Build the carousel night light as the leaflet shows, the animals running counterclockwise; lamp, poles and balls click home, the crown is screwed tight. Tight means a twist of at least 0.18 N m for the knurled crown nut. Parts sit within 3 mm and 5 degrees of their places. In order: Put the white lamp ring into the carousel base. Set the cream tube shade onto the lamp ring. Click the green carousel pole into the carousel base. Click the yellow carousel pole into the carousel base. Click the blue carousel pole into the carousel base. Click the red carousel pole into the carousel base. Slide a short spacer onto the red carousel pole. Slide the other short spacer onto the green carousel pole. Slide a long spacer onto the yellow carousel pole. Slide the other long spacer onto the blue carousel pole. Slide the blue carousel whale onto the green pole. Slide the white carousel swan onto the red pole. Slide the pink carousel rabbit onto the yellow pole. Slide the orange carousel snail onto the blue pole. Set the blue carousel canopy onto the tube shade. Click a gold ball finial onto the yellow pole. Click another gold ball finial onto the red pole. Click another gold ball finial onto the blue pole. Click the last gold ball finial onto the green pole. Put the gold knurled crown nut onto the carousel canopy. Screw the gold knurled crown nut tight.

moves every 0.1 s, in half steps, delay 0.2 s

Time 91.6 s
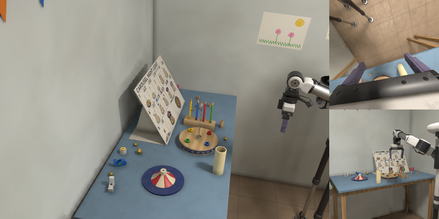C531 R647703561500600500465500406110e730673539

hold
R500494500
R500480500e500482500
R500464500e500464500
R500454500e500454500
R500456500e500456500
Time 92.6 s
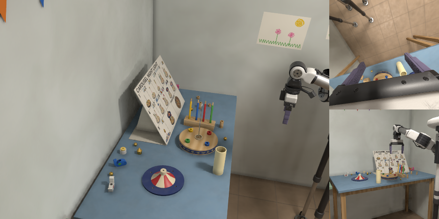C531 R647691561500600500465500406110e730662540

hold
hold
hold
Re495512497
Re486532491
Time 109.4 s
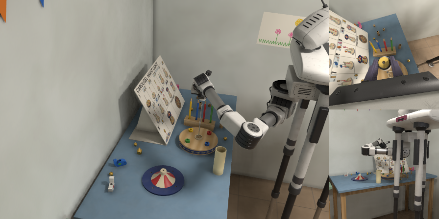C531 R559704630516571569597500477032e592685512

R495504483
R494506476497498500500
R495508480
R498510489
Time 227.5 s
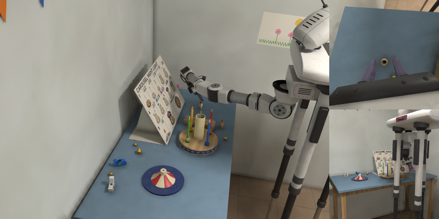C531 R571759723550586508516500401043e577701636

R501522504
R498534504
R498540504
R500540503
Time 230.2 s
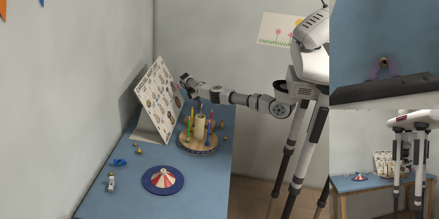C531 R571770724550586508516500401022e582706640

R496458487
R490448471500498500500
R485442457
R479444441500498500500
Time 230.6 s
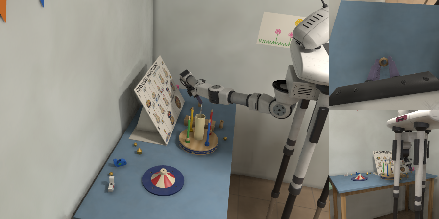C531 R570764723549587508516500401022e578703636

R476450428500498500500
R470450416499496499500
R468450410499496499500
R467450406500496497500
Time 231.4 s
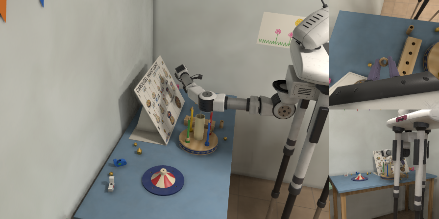C531 R560742691549587511521501402022e561696600

R467452409500496500500
R468452410
R471454413499498499500
R469454412499496499500
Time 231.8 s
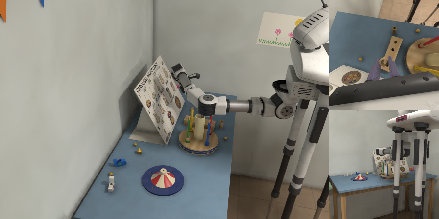C531 R553732672548587512524501403022e559691582

R468454410499496499500
R471456413500496500500e512466435
R474460424e514452444
R479468441500498500500e512464460
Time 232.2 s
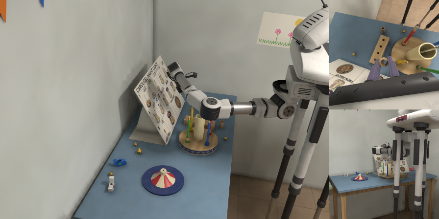C531 R547722653548587513527500404022e560687567

R485478460e510482472
R490488477e505484488
R495496488e503484495
R499498496
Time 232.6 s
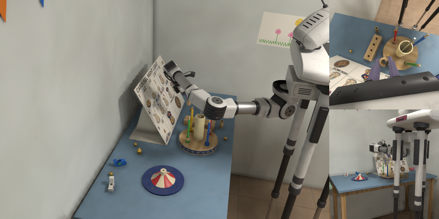C531 R542715639548587515528501404022e563679557

hold
hold
hold
hold
R503500500
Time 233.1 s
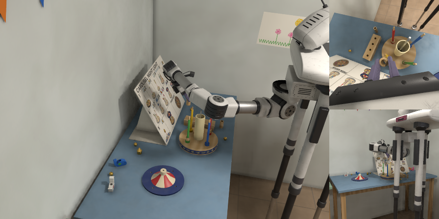C531 R542714638548586514528500404022e563677556

R507502502499498501500
R515504502
R522506504
R527508506
R524510506
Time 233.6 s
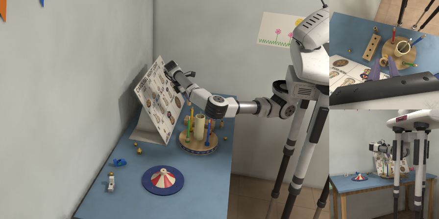C531 R543715638547587514529500404022e564677555

R514510504
R506510500
R501510501
R500510500
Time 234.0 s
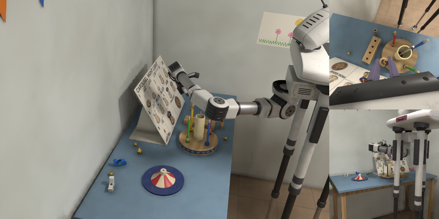C531 R548717639547587514529500404022e564678553

R500510500
R500512500
R500518500
R500522500
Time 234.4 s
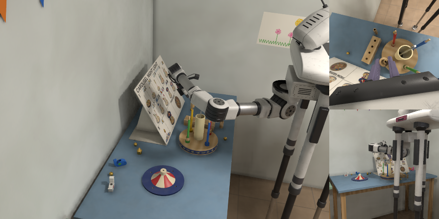C531 R548719639547587514529500404022e564680553

R500520500
R500518500
R500512500
R500508500
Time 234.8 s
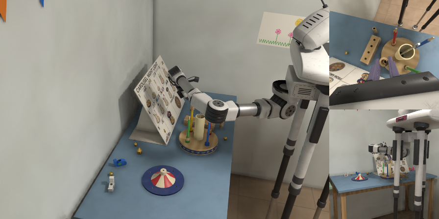C531 R548723639547587514529500404022e564682553

hold
hold
hold
R500504500
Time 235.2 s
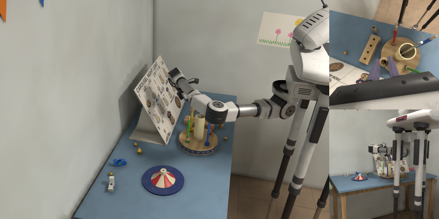C531 R548725639547587514529500404022e564683553

R500512500
R500532500
R499552499
R499566499
R500574500e499528501
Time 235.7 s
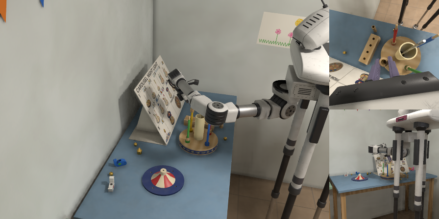C531 R548728639547587514529500404022e564684552

R500578500e501532499
R499574501
R499566499499498501500
R499558499
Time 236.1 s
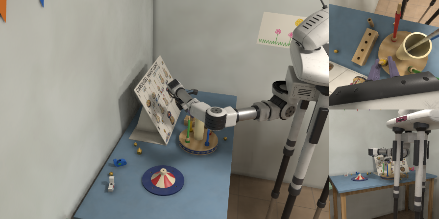C531 R548743639548587514529500404022e564692552

R499540499
R499524501
R500514500
hold
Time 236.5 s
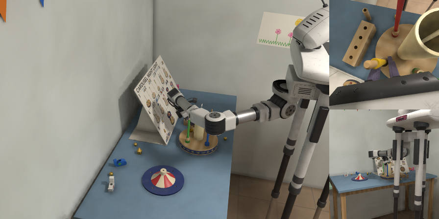C531 R548755639547587514530499404022e564697553

R499502499
hold
hold
R500502500500500500512
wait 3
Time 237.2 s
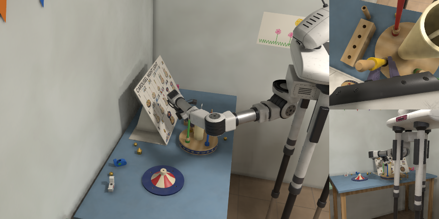C531 R548757639548587514530499405022e564698553

hold
hold
R500498500
R497496500
R493488498
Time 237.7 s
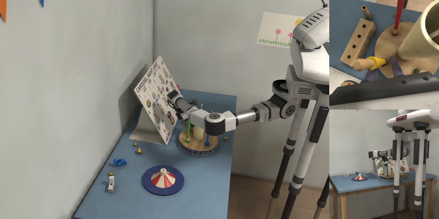C531 R548757639547587514530499405034e564699553

R492476497
R488458495
R485438495
R486420496
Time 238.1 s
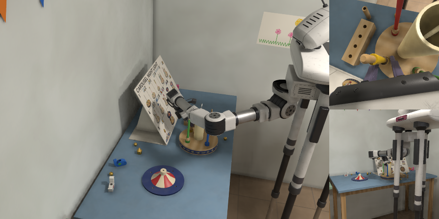C531 R547755639547587514530499404034e564697553

R490406498
R501402501500498500500
R512406508500494500500
R530422516500484500500
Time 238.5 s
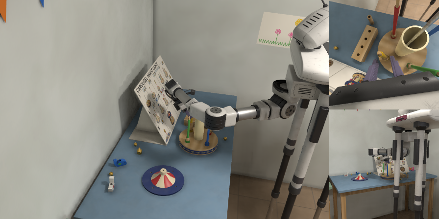C531 R544741638547587514530499405034e564689553

R550442525499472499500e513462475
R567466536500462497500
R583484544501452499500
R592496549501446499500
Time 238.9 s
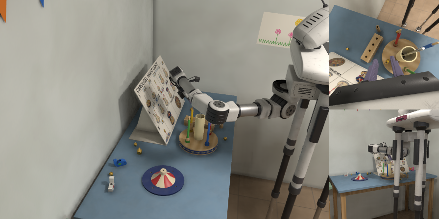C531 R550722641545587520541499409034e565680550

R594504550501446499500
R588516547501448499500
R580534541501452499500
R570552536501458499500
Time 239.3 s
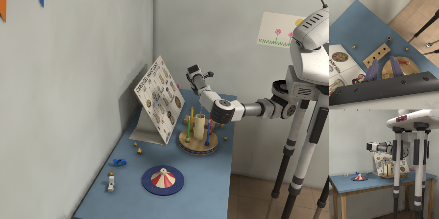C531 R569720651535587535571500430034e569675543

R559570533501466499500
R552586528500470500500
R547596525500470500500
R545594524503472500500
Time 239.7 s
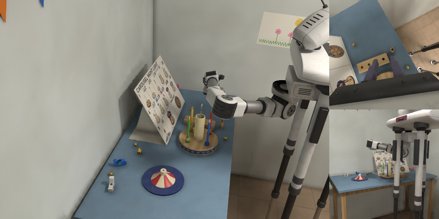C531 R584730659523587544589500455034e569669544

R543588521503476500500e479516554
R537576518500480500500
R529558514500484500500
R518538508500490500500
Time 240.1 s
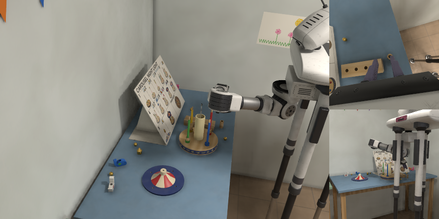C531 R592748664514587548596500472034e566668554

R510520505500494500500
R504508502
hold
hold
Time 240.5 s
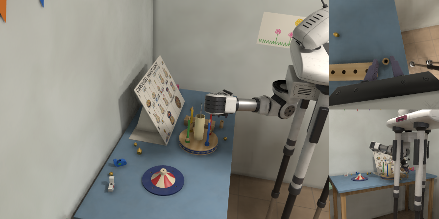C531 R598759667509587549598500483034e563675559

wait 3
R500504500
R500510500
R500524500
R500534500
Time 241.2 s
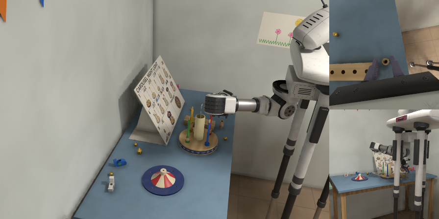C531 R598759667509587549599500483034e563676560

R500538500
R499534501
R500526500
R499518499
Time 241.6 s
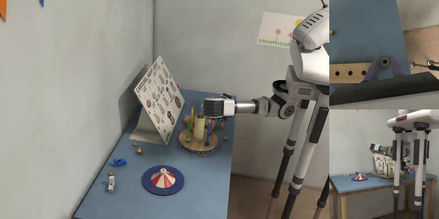C531 R598766667509587549599500483034e562681560

R499512499
hold
hold
R500500500500500500466
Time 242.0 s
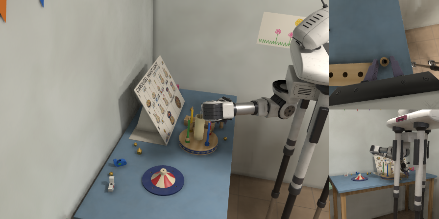C531 R598770667509587549599500483034e561685561

hold
hold
hold
hold
hold
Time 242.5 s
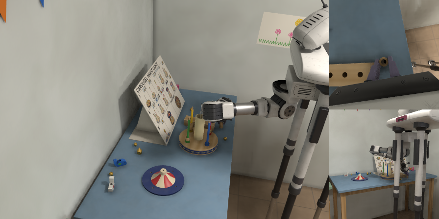C531 R598770667509587549599500483021e561685561

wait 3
R500496500
R500490500e500486500
R499484499e501482499
R499468496e503468492
R496450490e508452482
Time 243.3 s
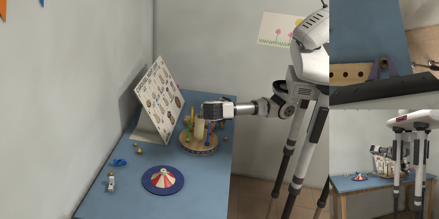C531 R598770667509587549599500483020e562684561

R492434483e516434473
R489424475e525424462
R485412471500502500500
R482404465
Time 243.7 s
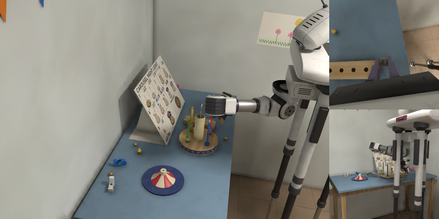C531 R597759665509587549599500483020e563674557

R482402465e539476424
R482406465e535502423
R479408462501502499500
R478410458
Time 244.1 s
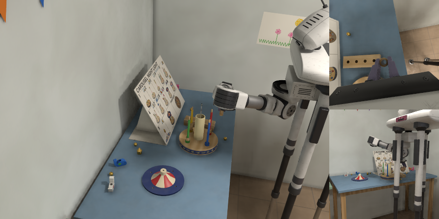C531 R593739657509587549598500482020e572661544

R476422452500502500500
R472440445
R464460433500502500500
R459476421500504500500
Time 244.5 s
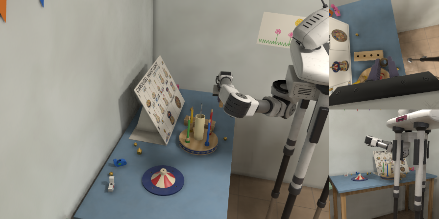C531 R590722650509586549598500482020e581661530

R456488416
R456498416
R456500418500502500500
R459502421
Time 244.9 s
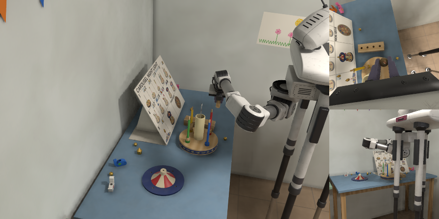C531 R581714632510586549598500479020e592668515

R468502437497502500500
R478502458497502500500
R486502475
R492502488
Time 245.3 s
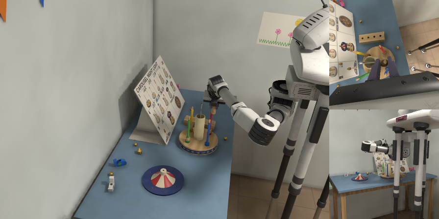C531 R573714616511586549598500478020e603675506

hold
R499500499
hold
hold
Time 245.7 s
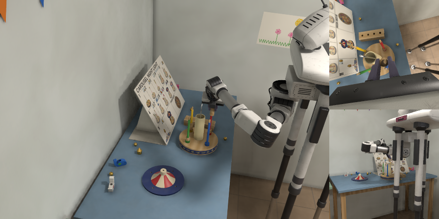C531 R571714613511587548597500477020e604677505

hold
R499500499
R497502494
R492504485
R488506478
R488506478
R488506481
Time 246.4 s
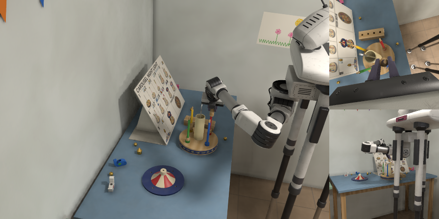C531 R570715611511587548597500478020e605677504

R492508488
R497510494499500501500
R499510499
R500510500
